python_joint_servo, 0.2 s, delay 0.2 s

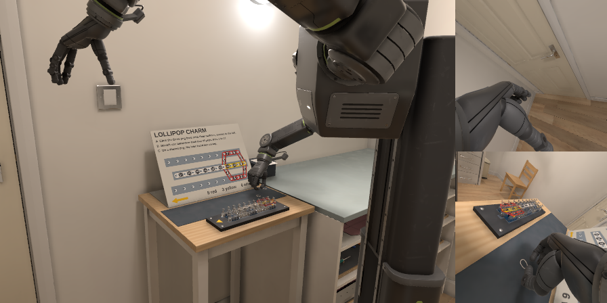R joints -41 49 24 73 106 -67 -103, 198 -518 25, -6 4 -100, 62 78 0, 3, tips 14 28 90, 15 51 91, 5 37 62, -9 33 55, -18 33 50. L joints 123 28 -112 98 83 -67 72, 569 70 461, 0 0 -100, -100 0 0, 81, tips 13 10 103, 18 -89 104, 3 -89 105, -11 -90 102, -24 -88 86. Torso joints 859. Base. Camera 238 682 466, 7 -97 -23, -100 -8 1
right.servo_j([-0.711, 0.854, 0.422, 1.267, 1.850, -1.172, -1.793])
right.gripper.move(0.003)
right.move_thumb(0.014, 0.028, 0.090)
right.move_index(0.015, 0.051, 0.091)
right.move_middle(0.005, 0.037, 0.062)
right.move_ring(-0.009, 0.033, 0.055)
right.move_little(-0.018, 0.033, 0.050)
left.servo_j([2.155, 0.487, -1.957, 1.715, 1.450, -1.170, 1.263])
left.gripper.move(0.081)
left.move_thumb(0.013, 0.010, 0.103)
left.move_index(0.018, -0.089, 0.104)
left.move_middle(0.003, -0.089, 0.105)
left.move_ring(-0.011, -0.090, 0.102)
left.move_little(-0.024, -0.088, 0.086)
torso.move(0.859)
base.move(0.000, 0.000, 0.000)

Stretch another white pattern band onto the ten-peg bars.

right.servo_j([-0.773, 0.789, 0.457, 1.327, 1.861, -1.017, -1.632])
right.gripper.move(0.001)
right.move_thumb(0.014, 0.029, 0.091)
right.move_index(0.015, 0.048, 0.092)
right.move_middle(0.005, 0.036, 0.063)
right.move_ring(-0.008, 0.033, 0.055)
left.servo_j([2.153, 0.486, -1.958, 1.714, 1.448, -1.169, 1.264])
torso.move(0.860)
